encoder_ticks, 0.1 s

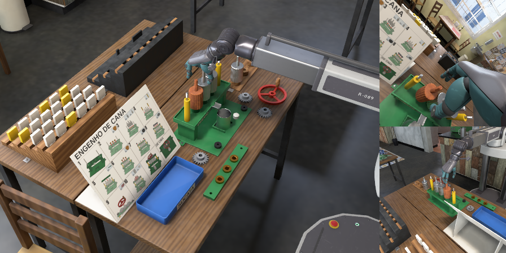R joints -5 95 189 -10 -59 6, 824 50 283, -1 -10 -100, 100 -2 0, 70, tips 15 5 122, 24 90 123, 6 90 123, -9 32 78, -18 32 71. Torso joints 707. Base. Camera 215 1208 1324, 35 -62 -70, -87 -49 0
1993,3127,189,1940,1378,2121,70,15,5,122,24,90,123,6,90,123,-9,32,78,-18,32,71,707,0,0,2048

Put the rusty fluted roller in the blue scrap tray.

2002,3116,205,1928,1390,2118,69,15,5,122,24,90,123,6,91,123,-9,32,78,-18,33,71,707,0,0,2048
